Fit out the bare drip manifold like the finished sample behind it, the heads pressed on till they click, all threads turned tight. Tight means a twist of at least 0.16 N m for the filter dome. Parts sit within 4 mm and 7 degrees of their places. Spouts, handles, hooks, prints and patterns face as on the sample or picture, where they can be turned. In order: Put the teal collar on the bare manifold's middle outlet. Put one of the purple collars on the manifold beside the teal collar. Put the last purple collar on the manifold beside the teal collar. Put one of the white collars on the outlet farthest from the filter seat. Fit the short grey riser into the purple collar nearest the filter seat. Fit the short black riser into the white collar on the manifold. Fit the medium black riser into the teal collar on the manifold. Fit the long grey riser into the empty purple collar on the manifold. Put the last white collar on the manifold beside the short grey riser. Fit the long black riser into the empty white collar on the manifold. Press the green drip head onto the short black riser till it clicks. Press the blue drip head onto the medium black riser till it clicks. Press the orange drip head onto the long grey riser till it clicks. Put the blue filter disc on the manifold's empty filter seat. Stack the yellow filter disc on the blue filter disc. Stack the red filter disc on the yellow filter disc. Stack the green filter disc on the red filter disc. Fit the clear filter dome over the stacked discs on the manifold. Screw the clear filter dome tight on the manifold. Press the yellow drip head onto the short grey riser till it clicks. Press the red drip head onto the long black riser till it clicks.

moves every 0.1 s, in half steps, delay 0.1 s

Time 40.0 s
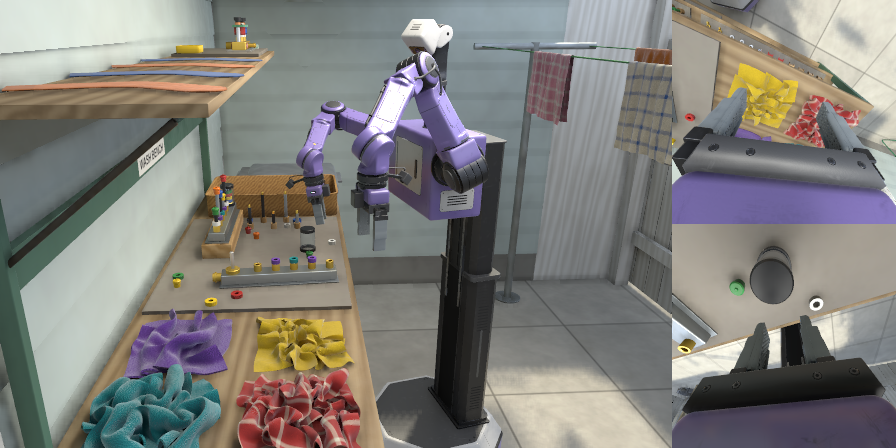C519 R488657708518598497510501600043e498578787 L518614552500600500528500404094e550526622

R541582569501494494500
R526578543502496496500
R513560520
R503534505
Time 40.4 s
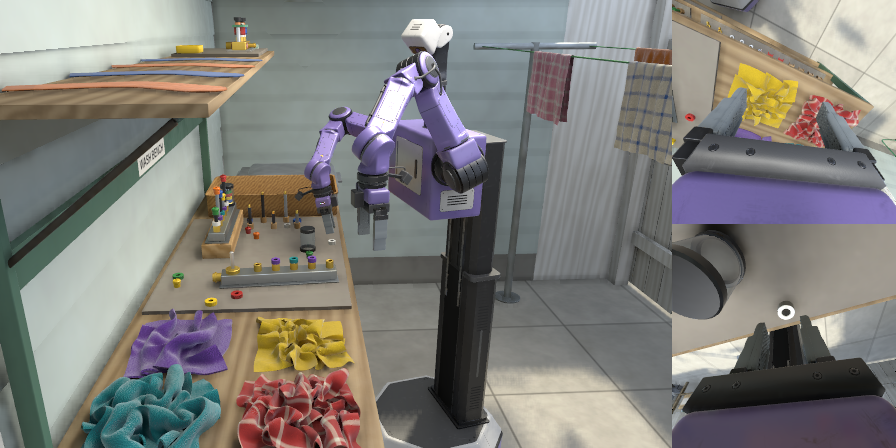C519 R493670717521598498507500600043e503584792 L518614552500600500528500404094e550526622

R501516502
hold
hold
hold
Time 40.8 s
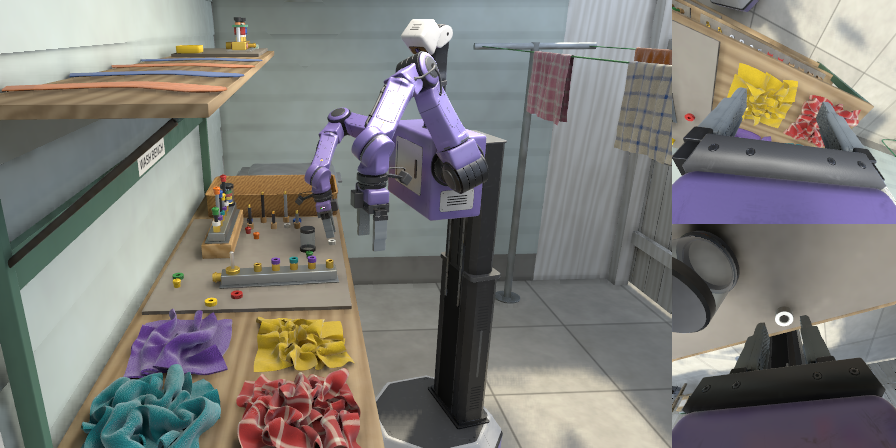C519 R494672718521598499507500600043e503584792 L518614552500600500528500404094e550526622

R504516499
R509532499
R510542501499500498500
R504540502
